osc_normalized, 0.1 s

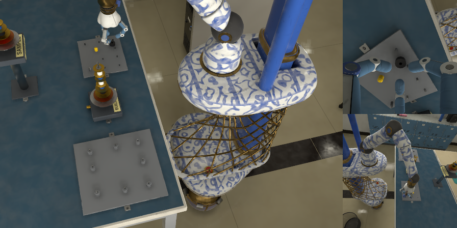R 436 -290 846, 1 0 -100, -46 89 -1, 34, tips 0 -25 133, 22 13 133, -22 12 133. Base. Camera 531 942 2028, -17 -55 -82, -97 25 3

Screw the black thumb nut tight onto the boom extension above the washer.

[0.000, 0.000, 0.000, 0.000, 0.000, 0.000, 0.52, 0.000, 0.000, 0.000, 0.000, 0.000, 0.000, 0.000, 0.000, 0.000, 0.000, 0.000, 0.000]
